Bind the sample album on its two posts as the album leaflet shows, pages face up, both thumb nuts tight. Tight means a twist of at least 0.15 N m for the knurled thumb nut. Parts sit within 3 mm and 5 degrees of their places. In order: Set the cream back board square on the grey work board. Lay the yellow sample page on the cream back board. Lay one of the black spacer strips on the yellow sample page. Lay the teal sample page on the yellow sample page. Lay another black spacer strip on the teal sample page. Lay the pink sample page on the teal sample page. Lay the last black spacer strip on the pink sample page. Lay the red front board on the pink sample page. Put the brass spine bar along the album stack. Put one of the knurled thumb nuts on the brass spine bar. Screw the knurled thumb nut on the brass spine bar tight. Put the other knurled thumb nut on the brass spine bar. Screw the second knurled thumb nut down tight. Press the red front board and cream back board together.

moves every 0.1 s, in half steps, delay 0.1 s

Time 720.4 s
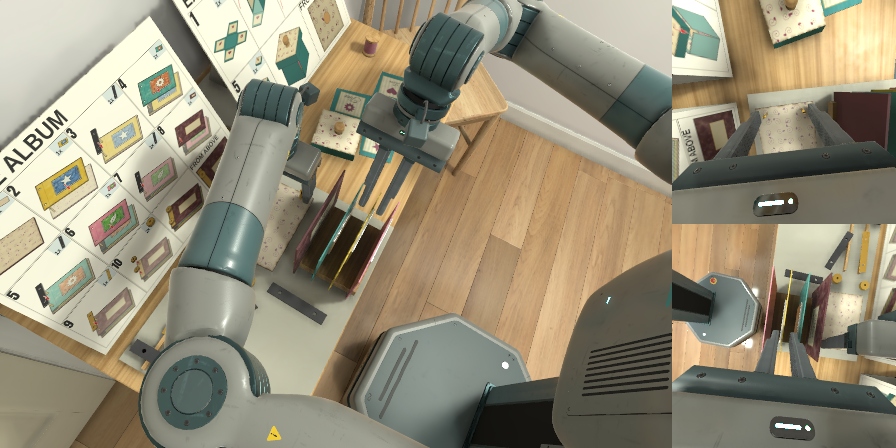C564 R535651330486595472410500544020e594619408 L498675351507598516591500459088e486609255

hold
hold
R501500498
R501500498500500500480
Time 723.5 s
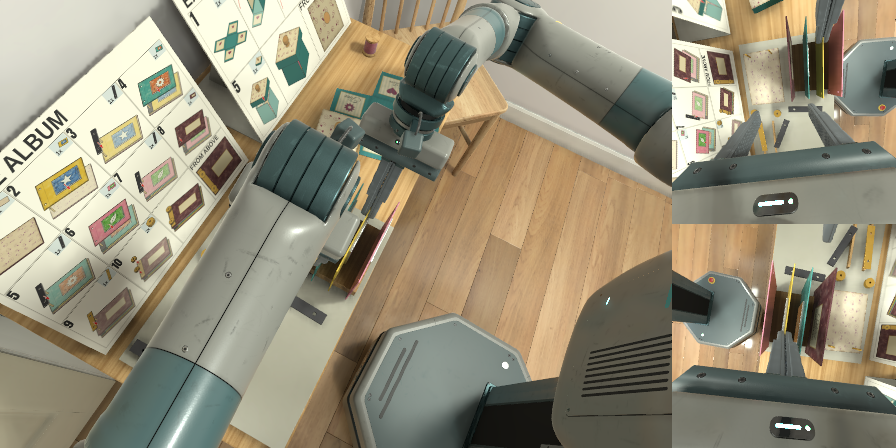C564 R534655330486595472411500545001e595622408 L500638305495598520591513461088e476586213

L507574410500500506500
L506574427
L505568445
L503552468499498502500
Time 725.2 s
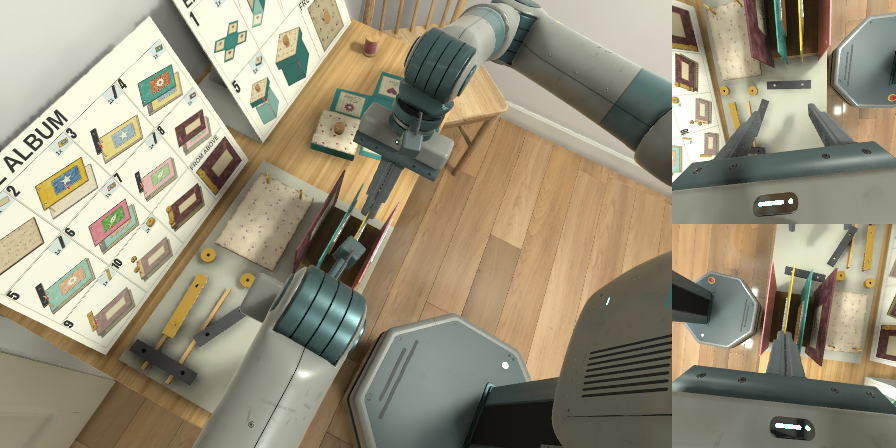C564 R534655330486595472411500545001e595622408 L502658285490598520591517462088e478599193

L502498499
hold
R502490499
R502480499
R500460500498502499500 L502494501501496498540
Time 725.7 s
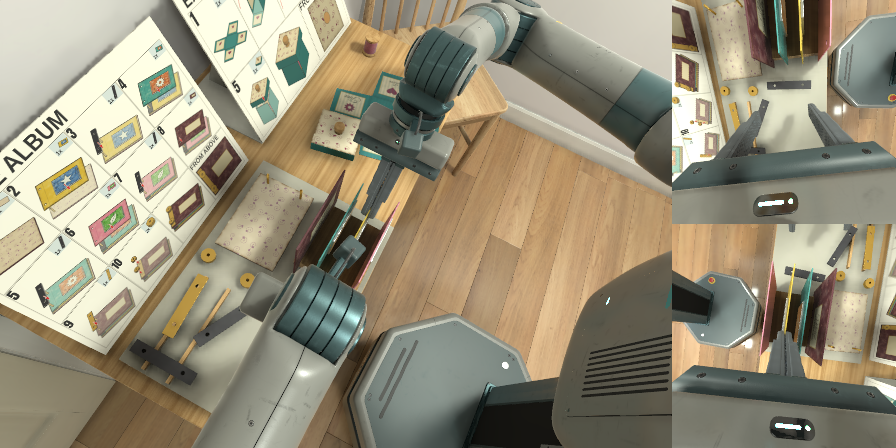C564 R534654330486595472411500545001e595622408 L502658285490598520591517462088e478599193

R498438499492508498500 L503488503502490499500
R496420499487516496500 L502478507505480497500e499488504
R494408500479522494500 L503468511507470496500e497482503
R492406500475526493500 L503458513510462494500
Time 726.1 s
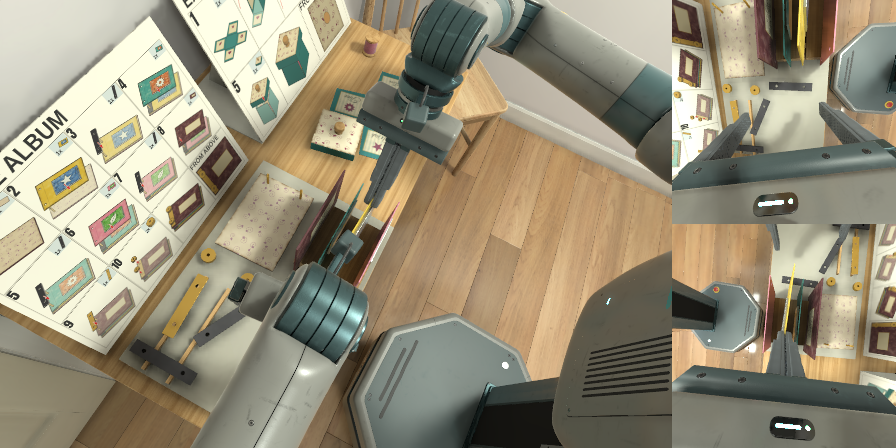C564 R534643330486594468414504550001e593617409 L502655286490597521594516470128e478598193

R489406501473528492500 L504452516510458494500
R489404501472528490500 L504448516510458493500
R489404501472528488500 L502450515510458493500
R489406501472528488500 L502450515512460493500
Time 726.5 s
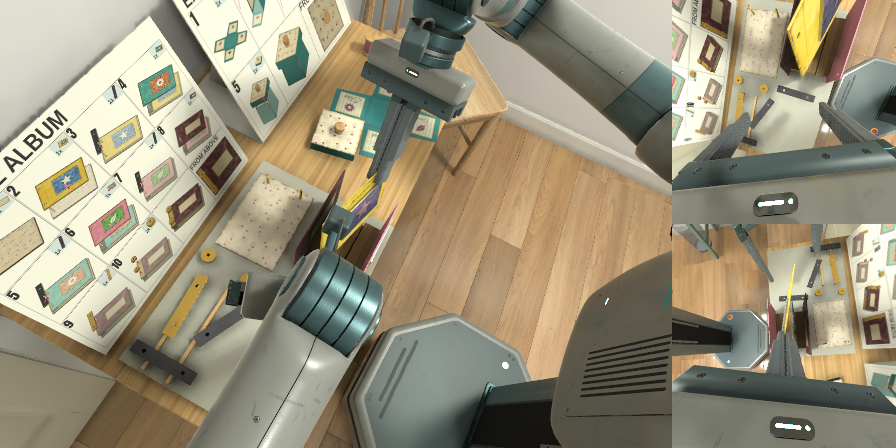C564 R531626330484588456424518563001e594611410 L502647289488596524599513496128e478594195

R490406499472528488500 L504450516512460493500
R484410504473526486500 L504448516512460493500
R477414508471526486500 L504450516511458491500
R465426515471524484500 L501450517511458491500
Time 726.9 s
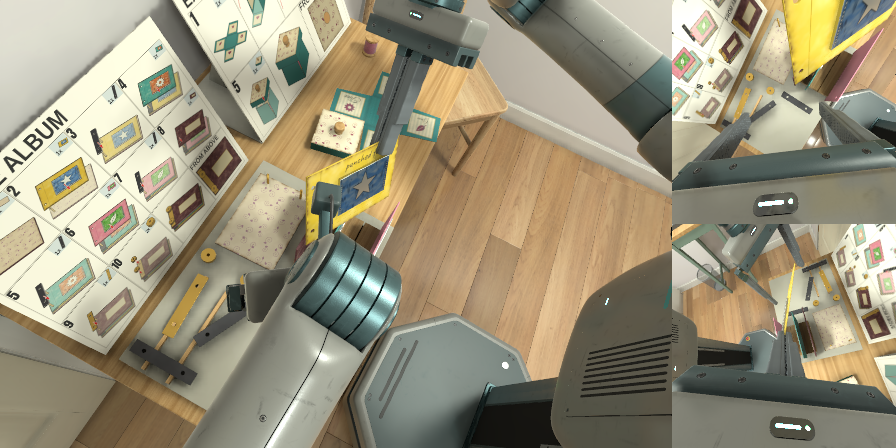C564 R529610331483581444438535570001e594605411 L502638291486595528597508522128e477590197

R455440520471524484500 L501450517511460491500
R452466524472524482500 L503452518513460491500
R457498521472522482500 L505452520513460489500
R467532515472522482500 L506456524513460489500
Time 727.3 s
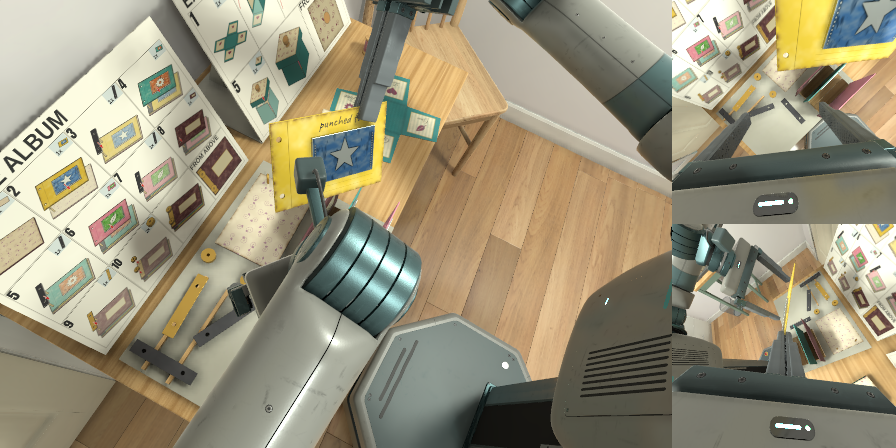C564 R521600334483572433454554570001e592603411 L502630295484594531589500546128e477586200

R476558510472522480500 L506458531513460489500e499478527
R481574507472520480500 L504462537513460489500e500474531
R484580506471520477500 L506464539513460489500e500478537
R484580506471518477500 L506466539513462489500
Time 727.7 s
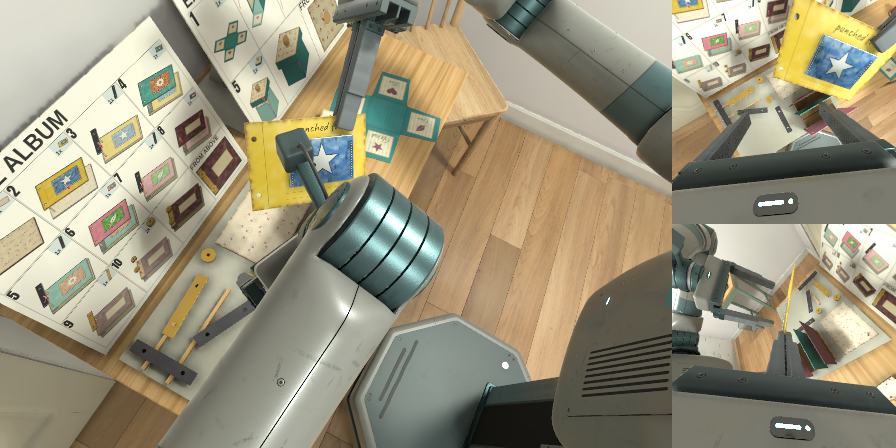C564 R516611337482562423471571564001e595612411 L503623301482592534574489567128e477582204

R484578504471518477500 L506466539514462487500
R489566503475516478500 L506466539514462487500
R491550502480512482500 L506466537514462487500
R496528501487508488500 L506472537514462487500
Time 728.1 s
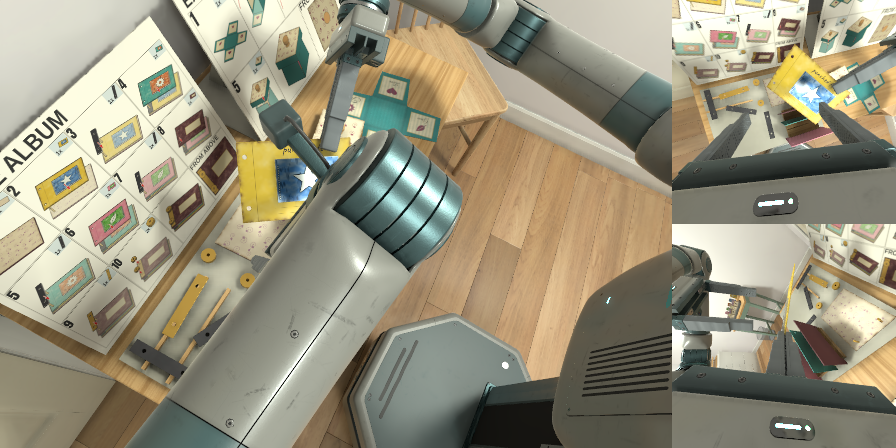C564 R513624338482550415488584553001e600625410 L503617308481591537554478581128e477579210

R498512499 L506484537516462488500
R501502498 L505502535516460486500
L505518535516462486500
L505528533515462485500
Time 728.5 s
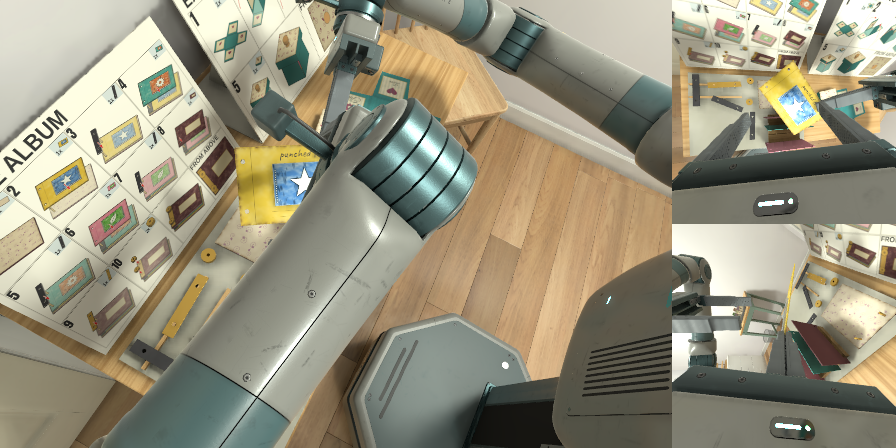C564 R512627338482547414493587549001e602628409 L504615315479589541531466589128e477578217

L505534533515462485500
L505534533516462486500
L504534530517464484500e499534518
L503528526516468486500
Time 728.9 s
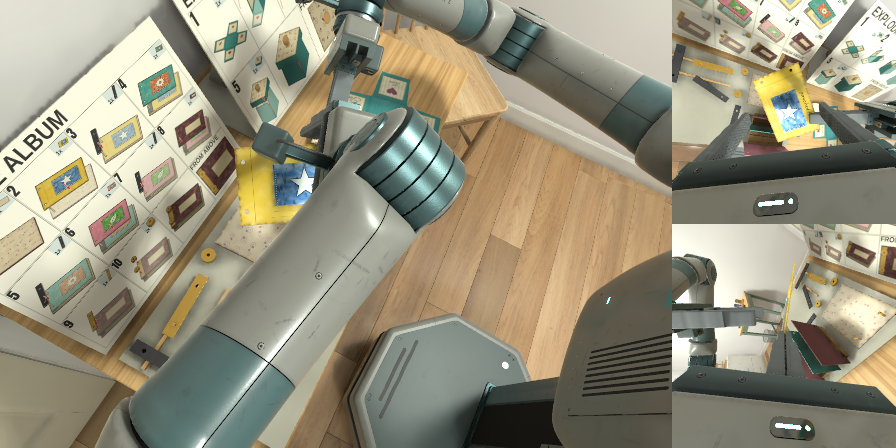C564 R512627338482547414493587549001e602628409 L504621321477587544505456590128e477583222

L503520518512474489500
L503512511508482492500
hold
L502502501502496499500
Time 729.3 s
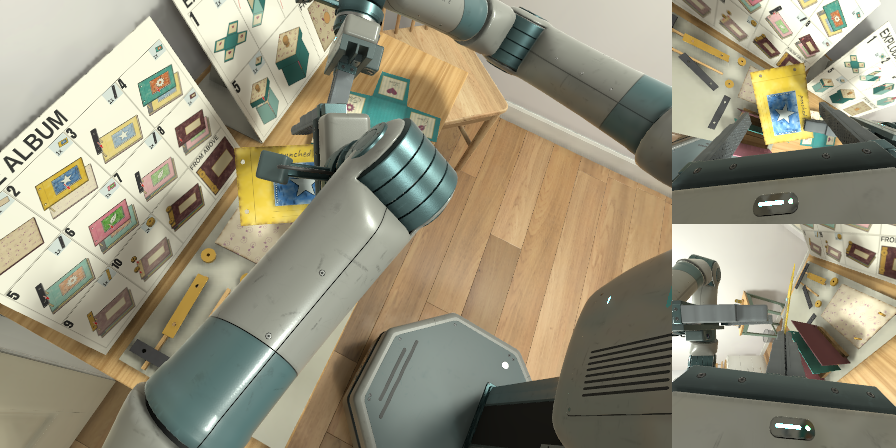C564 R512627338482547414493587549001e602628409 L505625325476585546488450586128e477587224

hold
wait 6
L501496496
hold
L501498496
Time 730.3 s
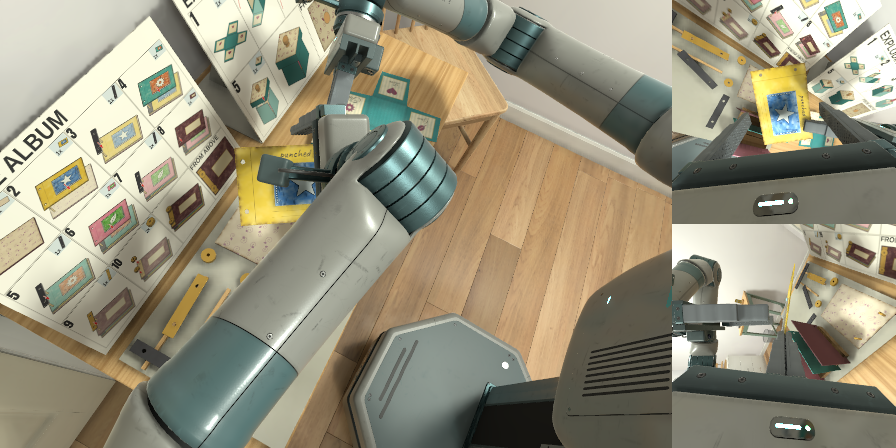C564 R512627338482547414493587549001e602628409 L505625325476585546487450586128e477588224

hold
hold
L498508501
L494518507
L490528512
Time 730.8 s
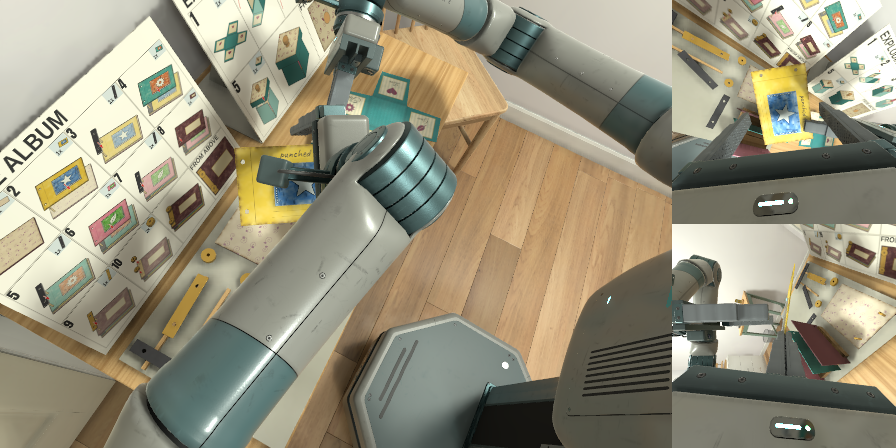C564 R512627338482547414493587549001e602628409 L505626325476585546488450586128e477588224

L491532516
L492530514
L495522509
hold
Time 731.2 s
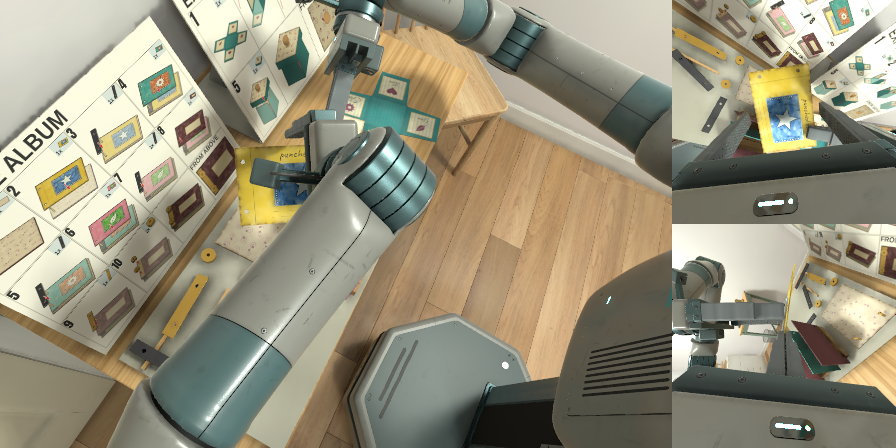C564 R512627338482547414493587549001e602628409 L503631327476585546487450586128e477592225

L500502500
hold
L502498499500500500479
hold
hold
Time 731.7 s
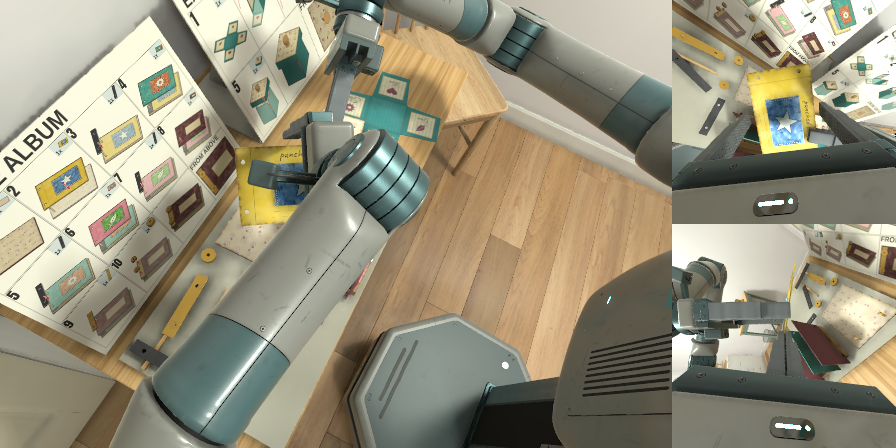C564 R512627338482547414493587549001e602628409 L502633328476585546488450586128e477593226

L501500498
R501498498500500500519
hold
R502498499
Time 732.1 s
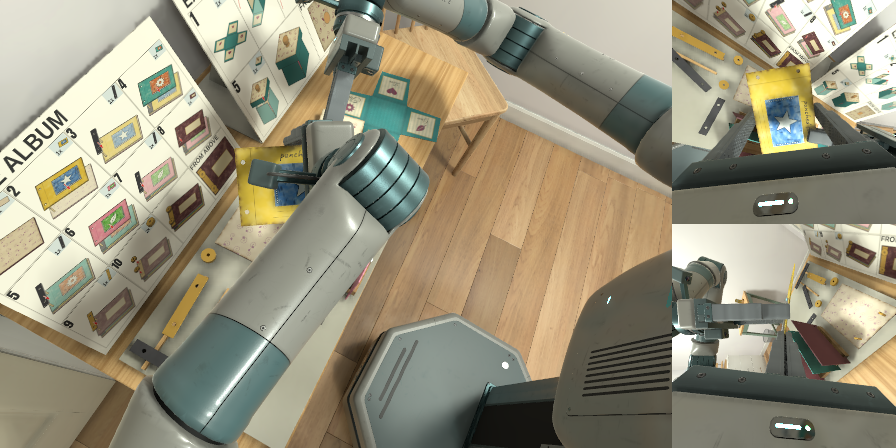C564 R512627338482547414493587549015e602628409 L502633328476585546487450586110e477594226

hold
hold
hold
R503490511
R508482525
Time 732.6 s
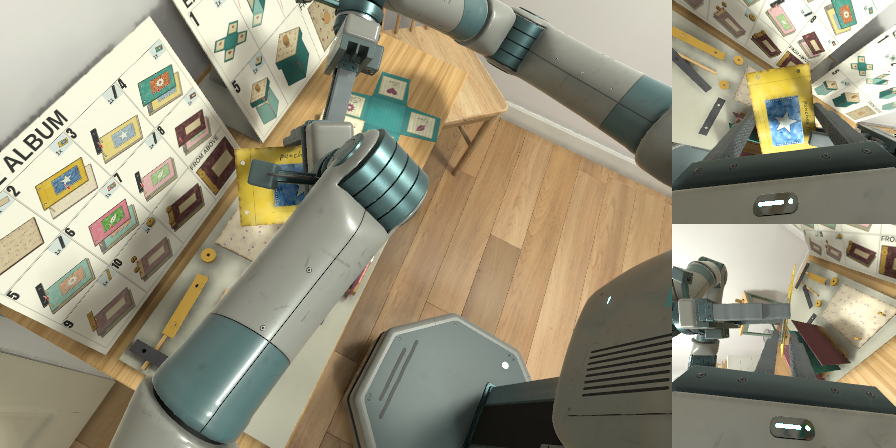C564 R512627338482547414493587549020e602628409 L502633328476585546487450586110e477594226

R510476538
R511476541502500501500 L502496499
R510484532506502500500 L502488499498506501500
R511494520515506500500 L501480498495514505500
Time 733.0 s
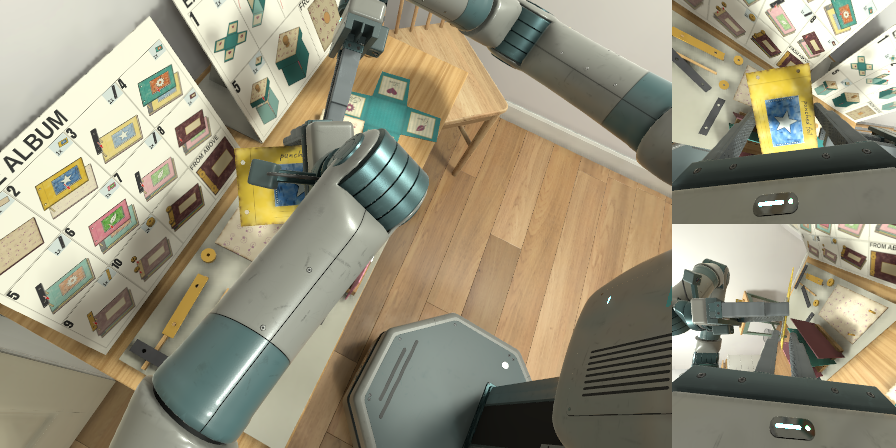C564 R514624345482548414493587550020e603626411 L502633328476585546488450586110e477594226

R516504517525510501500 L499464498489524509500
R521508521534512499500 L497450497487532511500
R524510525538512498500 L497438497484536512500e503442503
R525510528538512498500 L494436498484538512500
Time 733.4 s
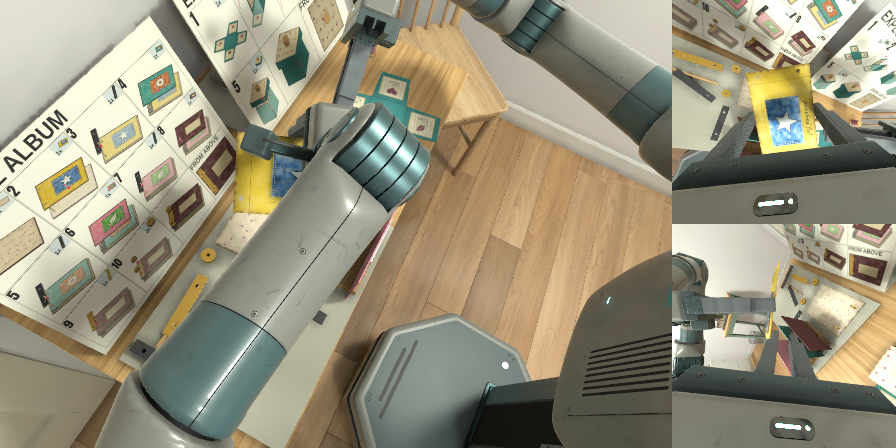C564 R516624349477560424496578563020e607621414 L502626328478587544504456590110e477588226

R527510528538512498500 L494434498486540513500
R528510527540514499500 L494434498487540511500
R531510523540514499500 L495434496487540511500
R532510517540512499500 L494436498487540511500
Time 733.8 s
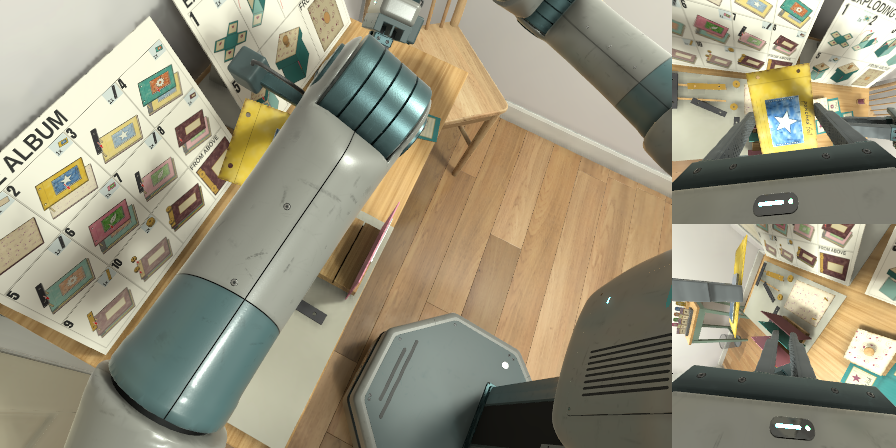C564 R521627354472577443503560580020e611613417 L500615328482590540529466589110e478579227

R534512514538512498500 L494444498488540511500
R533512509538512498500 L490456499488540511500
R534512505538514498500 L484484500488540511500
R534510503540514499500 L477510500489540509500
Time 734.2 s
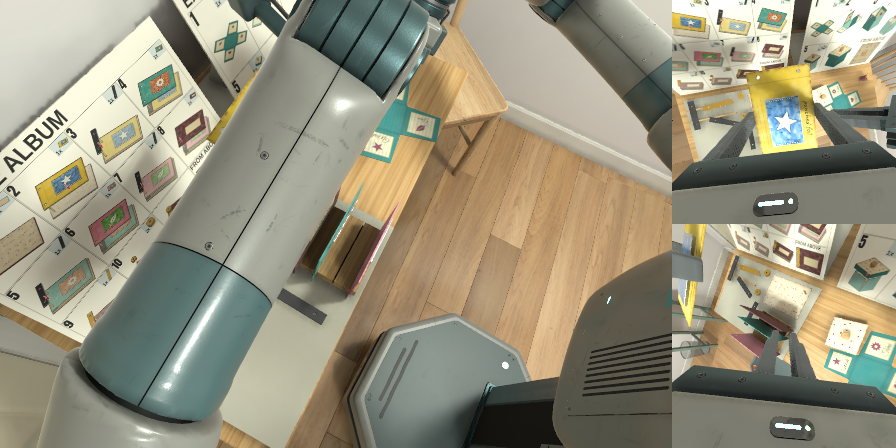C564 R527629357469588465510540591020e614607419 L499606328486592537553475581110e479572229

R534510499540514499500 L475536501489540509500
R528508496540512499500 L472548503489540509500
R526508491538512498500 L477556502489540509500
R522506488536512498500e450460486 L481560501490542507500
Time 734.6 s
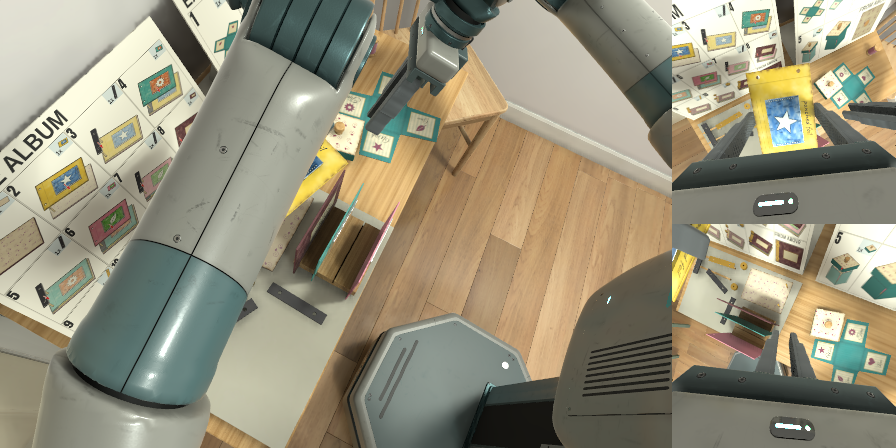C564 R532631357467594490518517597020e611601419 L494612329490594533573485566110e479575229

R518504488532512499500e452454484 L488562499492542508500
R513502491525508499500e464456488 L492564498492542508500
R508500494515504498500 L497562497492542508500
L497564497492542506500
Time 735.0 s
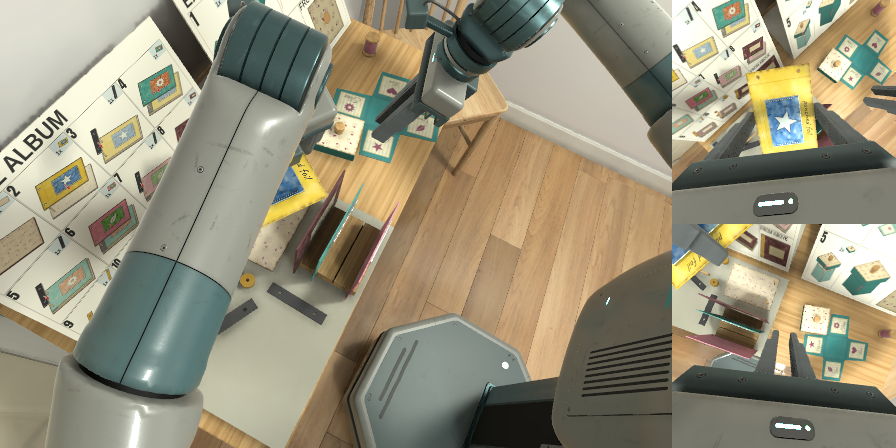C564 R535633356467594510524498597020e603594416 L492624329494595529589492545110e478582230

L496562499492542506500
L497564497493542504500
L497564497493542504500
L497564497493542504500
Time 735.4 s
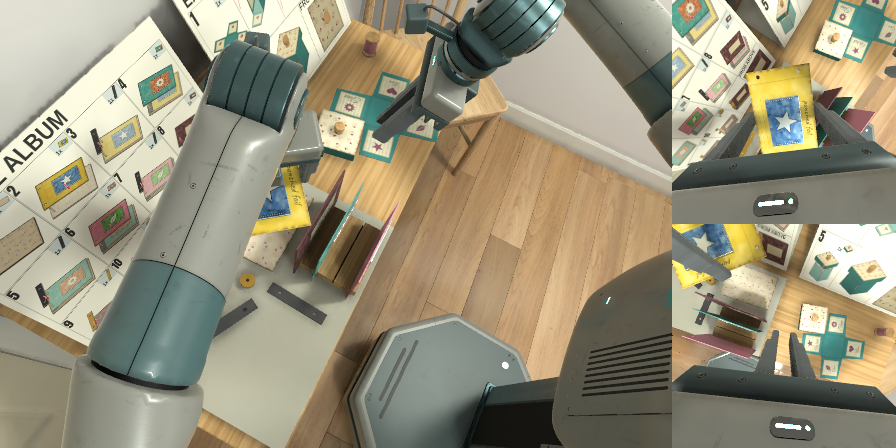C564 R535633356468594511525497597020e601592416 L491636329498597525598497521110e477588230

L497564497493542504500
L497564497495542505500
L497564497495544505500
L497564497495544503500
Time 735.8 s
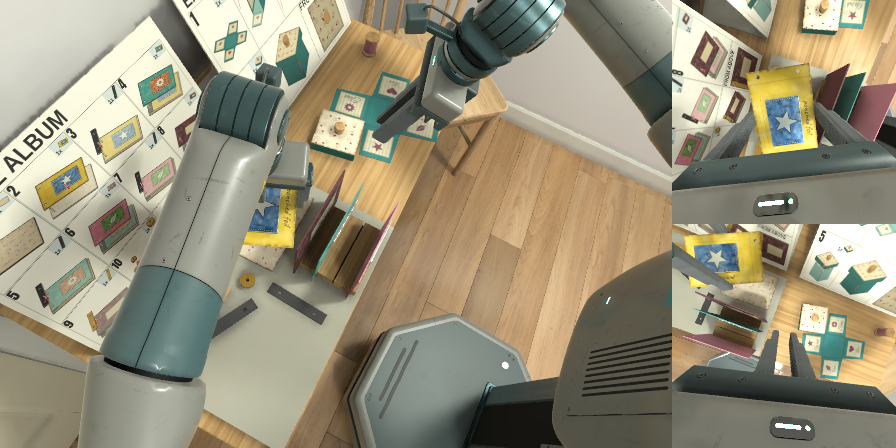C564 R535633356468594511525497597020e601592416 L490648329502598521600499494110e478595231

L496562499495542503500
L499562498496542501500
L499560498498536501500
L501558498498528501500
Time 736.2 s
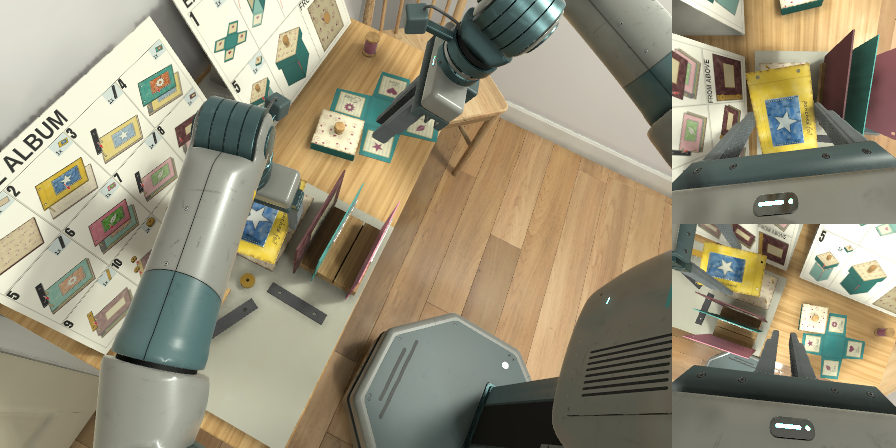C564 R535633356468594511525497597020e601592416 L489659329506598517595500467110e478601233

L501546498
L501530498
L501514498
L501504498
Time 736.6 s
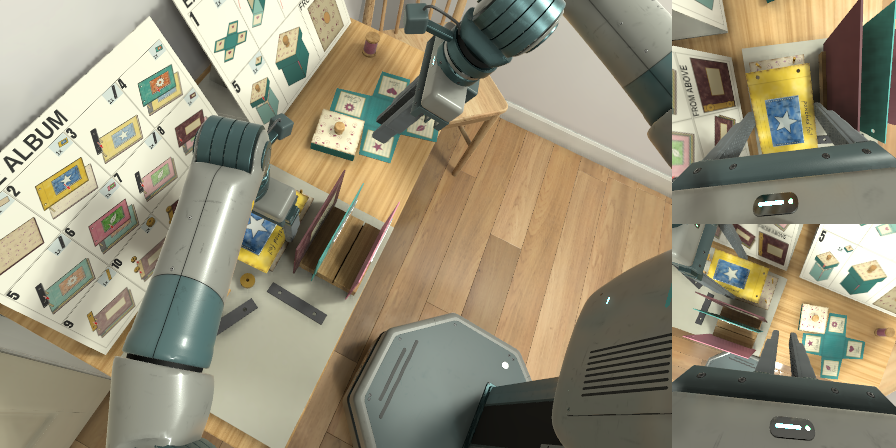C564 R535633356468594511525497597020e601592416 L489667329507599515591500459110e479606234

hold
hold
L501498498500502500500
hold
hold
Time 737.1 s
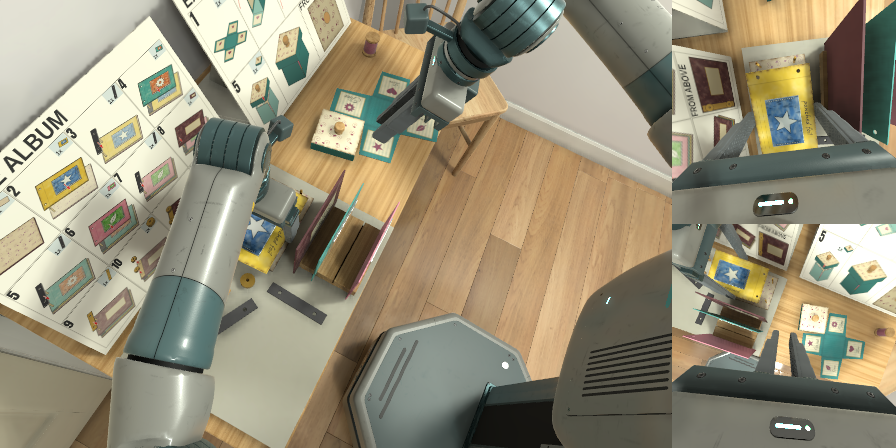C564 R535633356468594511525497597020e601592416 L489668329507599516591500459110e479606234

hold
L506500510
L511500522
L515502529500502500500
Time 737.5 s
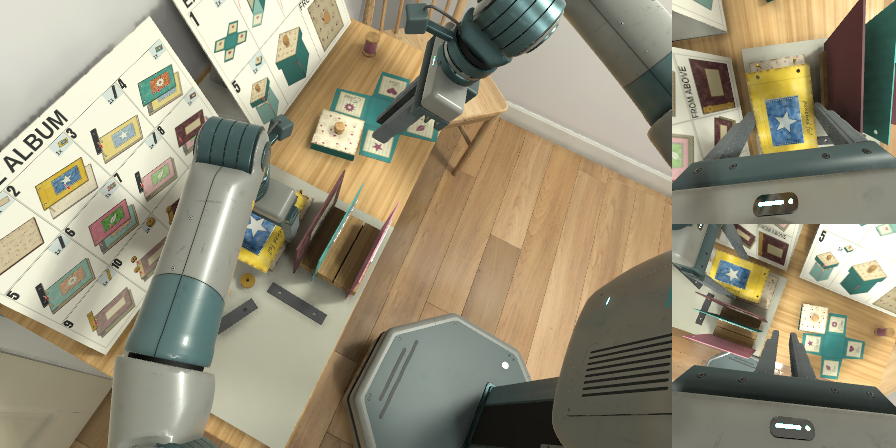C564 R535633355468594511525497597020e601592416 L489668330507599515591500458110e479606234

L513504529
L509506519
L504508509
L502508501
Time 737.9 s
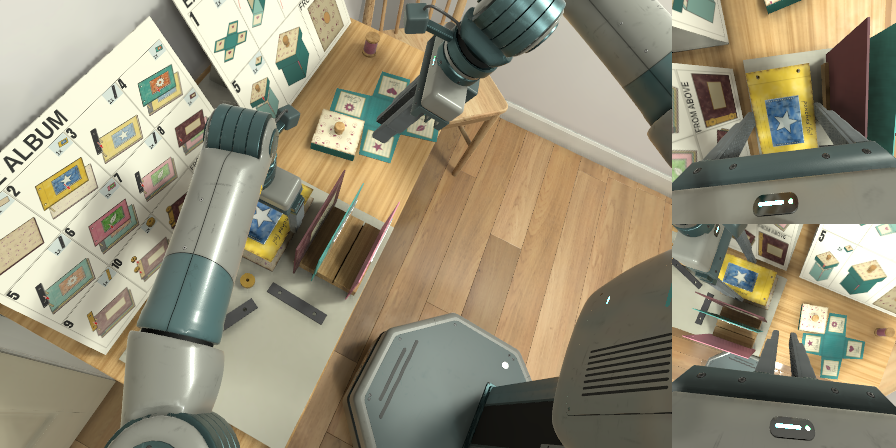C564 R535633356468594511525497597020e601592416 L491669335507599515590500457110e480607239

L502508499
L502510499
L501510498
L501510498
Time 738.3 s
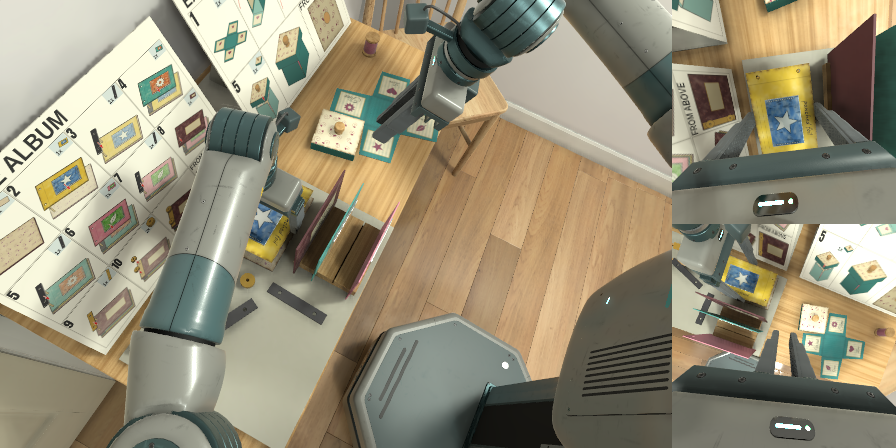C564 R535633356468594511525497597020e601592416 L491671335507599515590500457110e480608240

L501508498
hold
hold
hold
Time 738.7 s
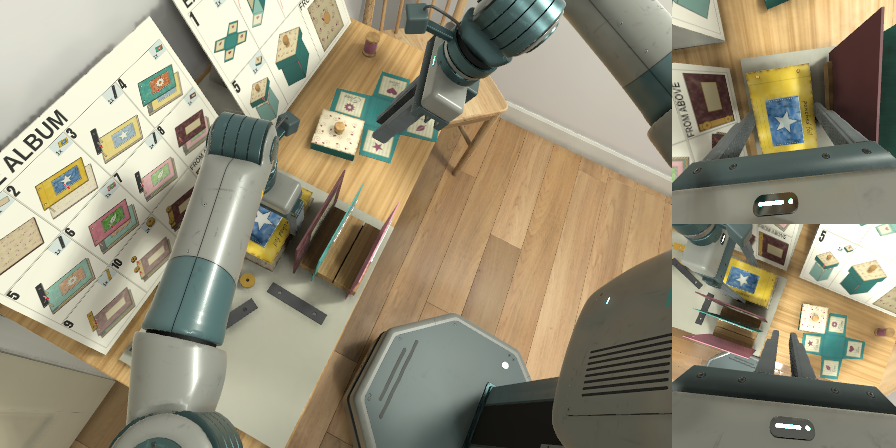C564 R535633356468594511525497597020e601592416 L491673335507599515590500457110e481609240

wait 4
L501502498
L501508498
L501516496
L503518497
L501518498
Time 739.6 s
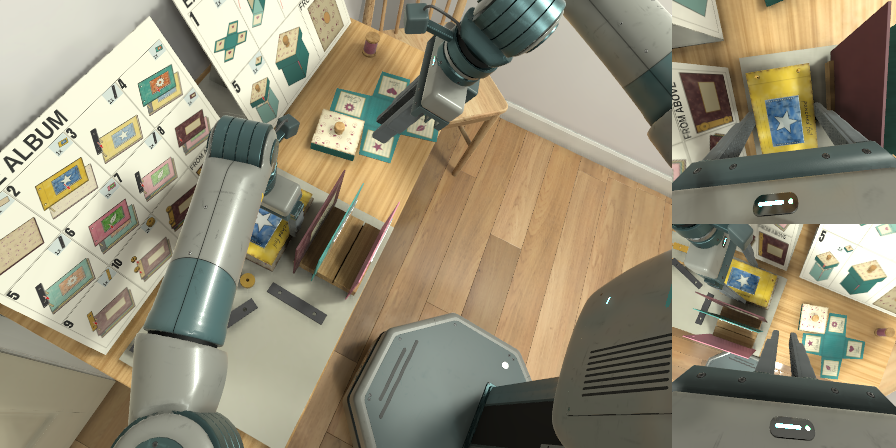C564 R535633356468594511525497597020e601592416 L491675335507599515590500457110e481610240

L501514498
L501508498
L502502499500500500511
hold
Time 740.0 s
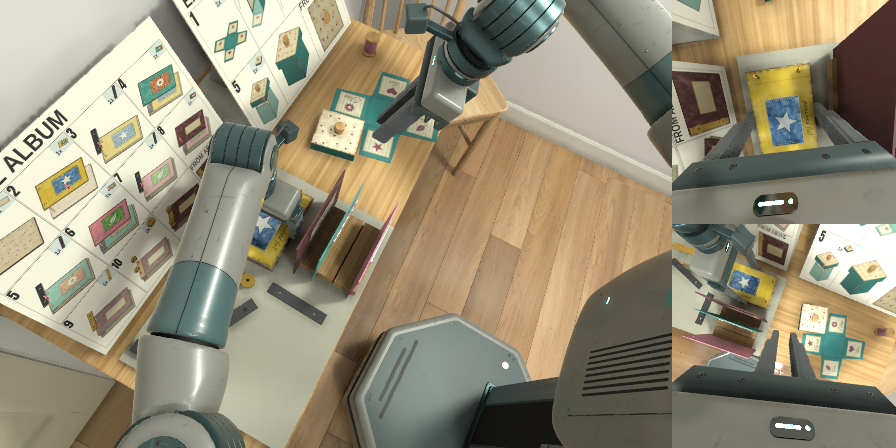C564 R535633356468594511525497597020e601592416 L491678335507599515590500457110e481612240

hold
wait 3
L501484496
L501464496
L501432498
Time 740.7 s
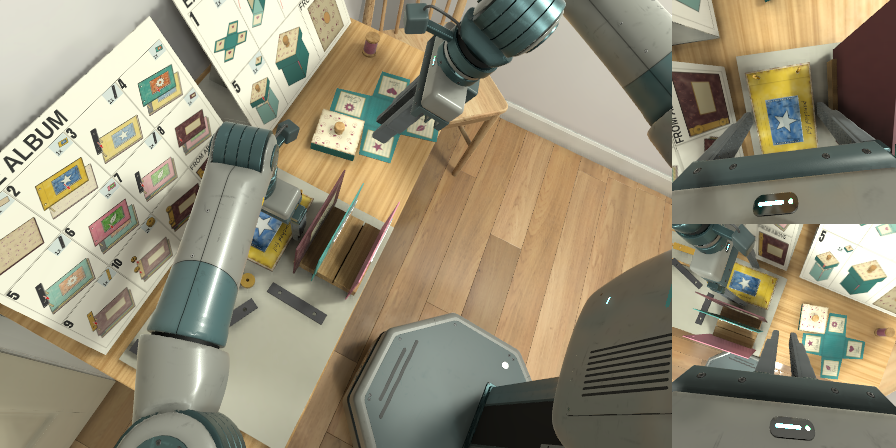C564 R535633356468594511525497597020e601592416 L491677335507599515590500457121e481611240

L501408498
L501388498
L503384497
L505384489500502500500
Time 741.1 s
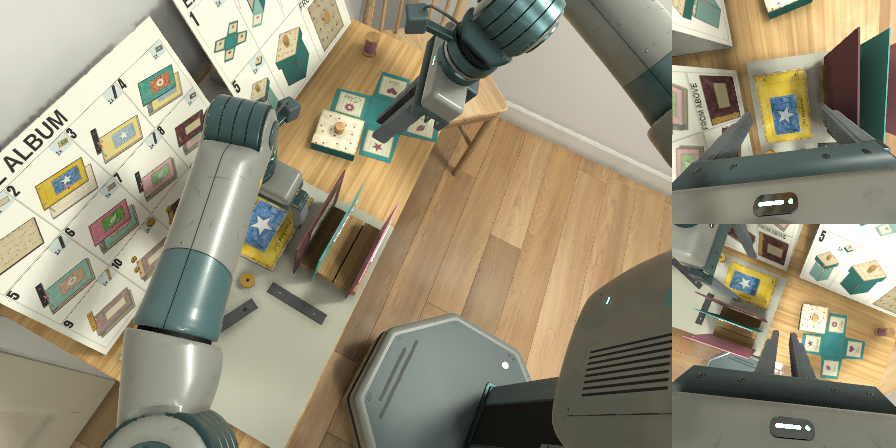C564 R535633356468594511525497597020e601592416 L491663335507599515590500457121e480603240

L510394478e494438490
L519414455500504500500e492450469
L529442433
L536478417500504500500
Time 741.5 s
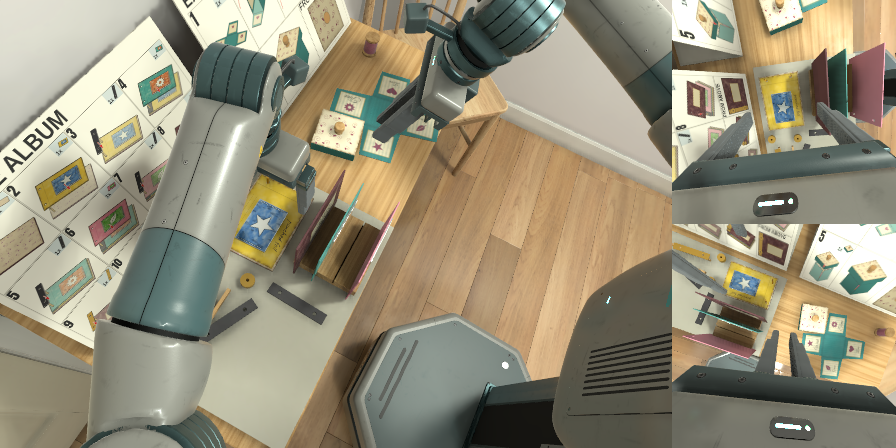C564 R535633356468594511525497597020e601592416 L493644332507599516590501456121e479592238

L539506407501504498503
L539532405
L539550407499504498500
L539566413
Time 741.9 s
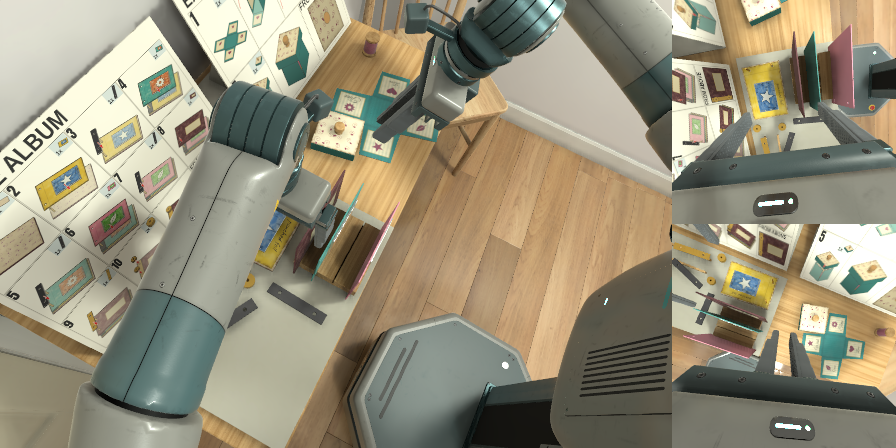C564 R535633355468594511525497597020e601592416 L499643316507598516589501454124e477593224

L536576423498504499500
L529582433498504499500
L524582444499504498500
L517578461501504498500
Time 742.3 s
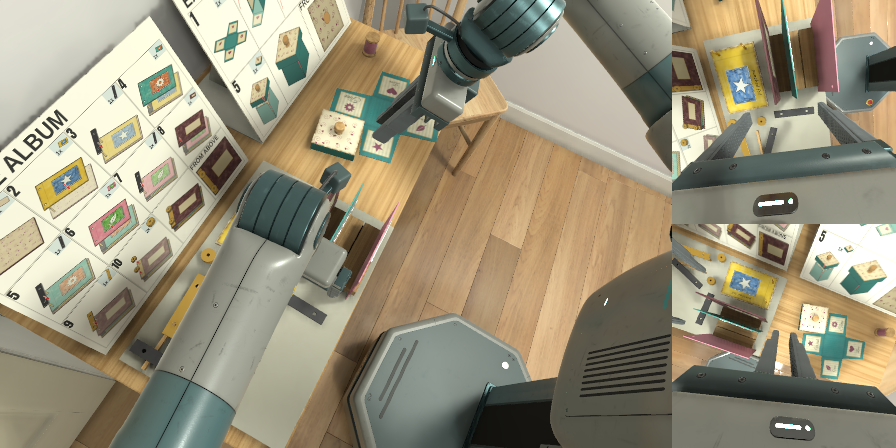C564 R535633355468594511525497597020e601592416 L505656302508599515588501452124e476601211

L513568477
L507552490500502500500
L504536495
L502518499
